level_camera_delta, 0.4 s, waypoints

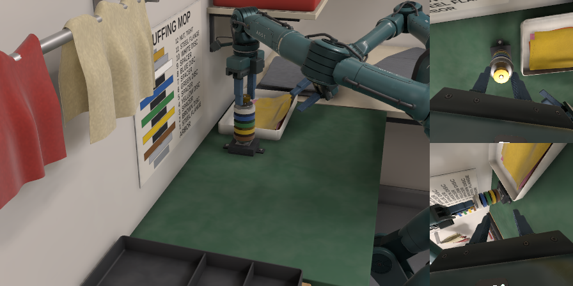R 230 587 1451, -76 46 -45, 40 89 24, 50. L 74 544 1368, 0 100 0, 61 0 79, 44. Base. Camera 700, -1 44 90, 100 1 0

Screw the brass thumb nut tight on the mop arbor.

R500500500 L500500500500447500500 B500500500
